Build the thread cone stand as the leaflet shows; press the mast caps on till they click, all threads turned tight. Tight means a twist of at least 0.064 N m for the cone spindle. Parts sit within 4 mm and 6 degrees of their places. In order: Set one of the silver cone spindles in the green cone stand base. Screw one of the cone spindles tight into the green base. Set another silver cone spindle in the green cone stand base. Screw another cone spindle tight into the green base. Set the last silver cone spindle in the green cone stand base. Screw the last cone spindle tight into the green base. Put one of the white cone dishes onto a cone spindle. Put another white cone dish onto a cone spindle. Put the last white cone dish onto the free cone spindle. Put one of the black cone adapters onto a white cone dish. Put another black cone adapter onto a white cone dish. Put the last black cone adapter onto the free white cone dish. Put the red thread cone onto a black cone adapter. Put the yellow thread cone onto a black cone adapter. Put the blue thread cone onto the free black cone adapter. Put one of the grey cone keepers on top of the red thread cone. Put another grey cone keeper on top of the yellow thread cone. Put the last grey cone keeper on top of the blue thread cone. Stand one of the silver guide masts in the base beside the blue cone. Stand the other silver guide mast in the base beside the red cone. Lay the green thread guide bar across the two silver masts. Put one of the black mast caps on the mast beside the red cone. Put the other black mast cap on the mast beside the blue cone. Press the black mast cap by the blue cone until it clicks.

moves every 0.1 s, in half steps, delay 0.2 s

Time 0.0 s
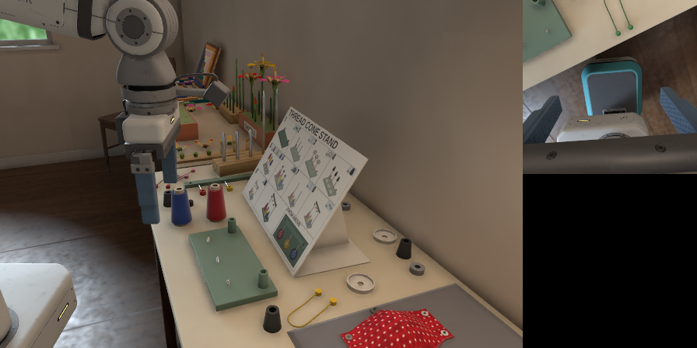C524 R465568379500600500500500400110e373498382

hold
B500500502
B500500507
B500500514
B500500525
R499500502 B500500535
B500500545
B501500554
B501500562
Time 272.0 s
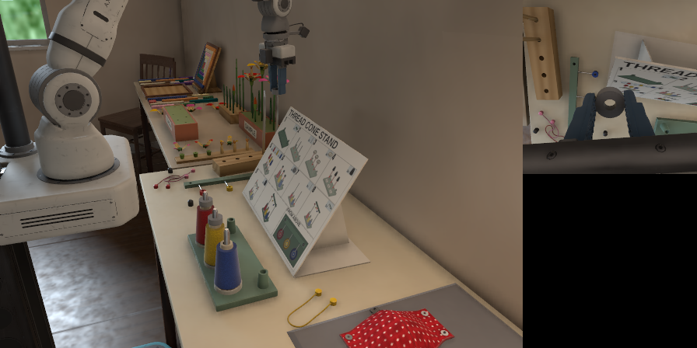C524 R511565532506600504555500417030e442461482

R459502371498490501500
R461506370498490499500
R463510370498488499500
R463514370498490499500
R467520371498490501500
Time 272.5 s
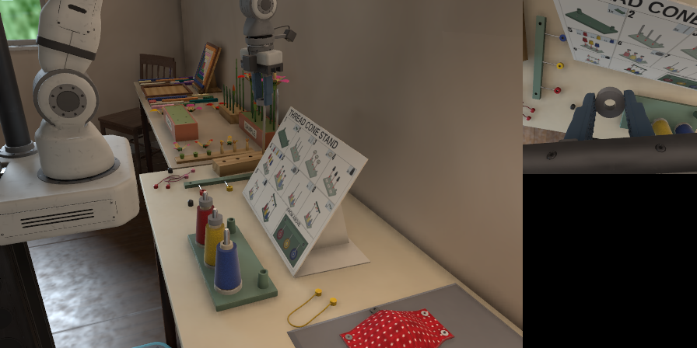C524 R501566499506600505563500422030e429453466

R469524372498490501500
R471526373498490501500
R471530373498490499500
R473534373500492500500
R477538372498492499500
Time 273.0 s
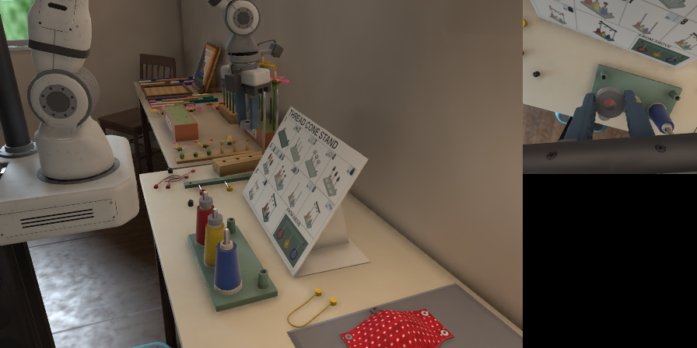C524 R492572467505600505569500428030e422450456

R481542373498492499500
R482548376498492501500
R481558380498494501500
R486566385498494499500
R490572405498494499500
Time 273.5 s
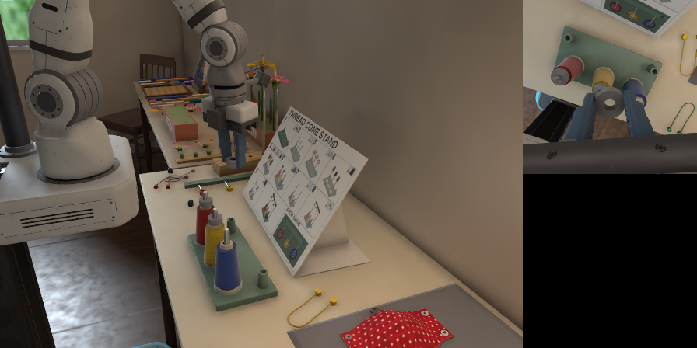C524 R486583436505600506574500433030e428452447

R494574427
R498562456
R500544479498498499500
R500522494
hold
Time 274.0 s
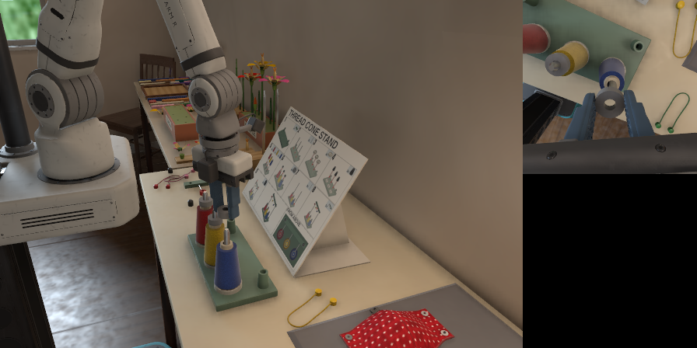C524 R485599420505600505576500435030e443459435

hold
hold
R502510499
R502522499
R501530496
R501530496
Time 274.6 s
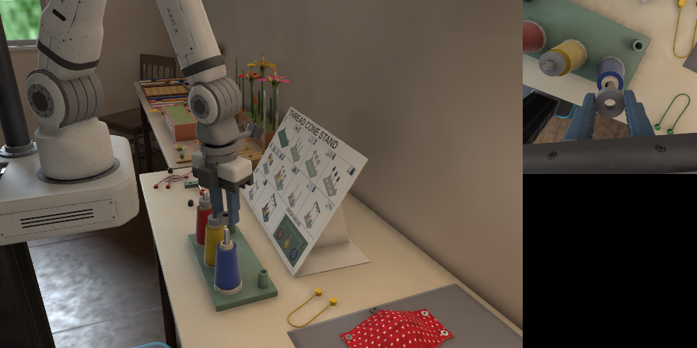C524 R485602420505600505576500436030e445460434

R501532498
R500534500
R500532500499500502500
R498526499
hold
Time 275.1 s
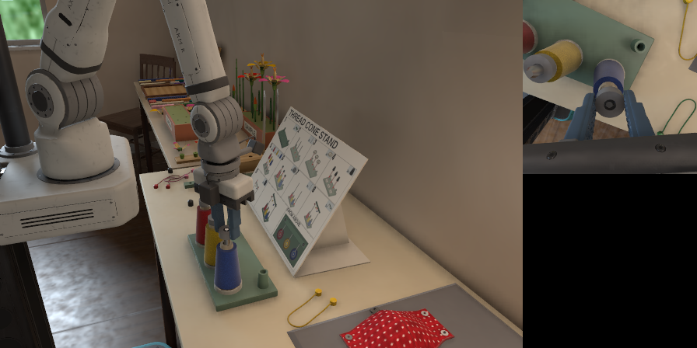C524 R485610419505600505576500435030e453465430

hold
R500500500
hold
R500500500500500500512
hold
hold
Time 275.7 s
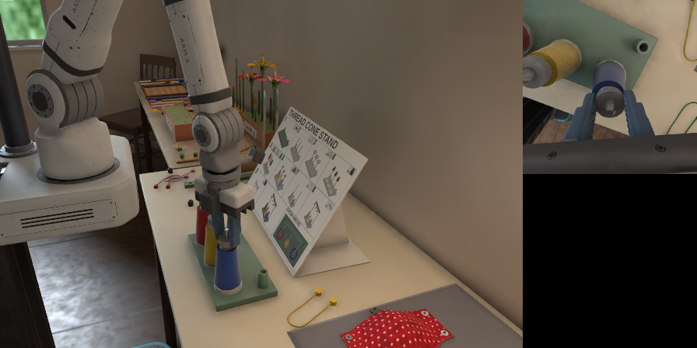C524 R485612419504600505576500435030e455466430

hold
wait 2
R500484500
R501466504
R502440521
R505426547500502500494
